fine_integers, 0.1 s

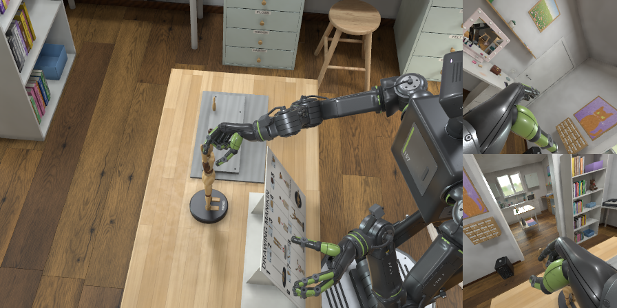R 675 -86 395, 68 40 -61, 57 -82 9, 20, tips 15 22 124, 15 72 125, 6 43 75, -10 40 66, -21 40 59. L 556 306 485, 98 -22 2, -22 -97 -9, 96, tips 15 12 123, 21 -106 124, 4 -106 125, -13 -107 122, -28 -104 102. Base. Camera 839 824 1599, -14 -60 -79, -98 20 3
67470,-8595,39547,-25268,-8519,-12748,2008,1547,2239,12449,1452,7155,12501,606,4338,7456,-974,3989,6580,-2105,3951,5914,55553,30576,48501,21082,-3343,21759,9600,1503,1199,12308,2111,-10566,12423,395,-10620,12530,-1256,-10689,12155,-2815,-10438,10222,0,0,0

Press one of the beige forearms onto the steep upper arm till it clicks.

67519,-8663,39795,-25251,-8533,-12760,2149,1563,2269,12403,1482,7415,12540,598,4338,7466,-979,3980,6577,-2160,3951,5849,55541,30576,48503,21095,-3348,21752,9600,1502,1195,12310,2112,-10563,12425,395,-10616,12531,-1257,-10692,12153,-2815,-10436,10223,-2,-4,-5
